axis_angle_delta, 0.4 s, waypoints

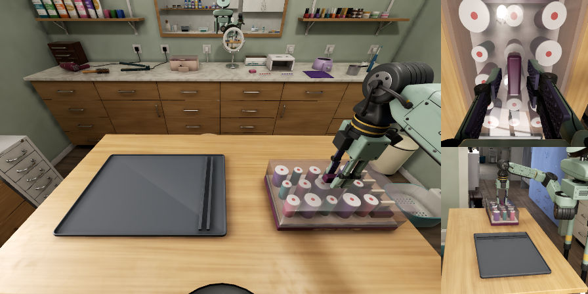R 559 -307 123, 0 0 -100, -100 -1 0, 37. Base. Camera 242 1 473, 78 1 -63, 1 -100 0

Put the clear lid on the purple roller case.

position: 0.0 0.0 0.7; rotation: 0.99 0.06 0.12 0.1; gripper: 4.0
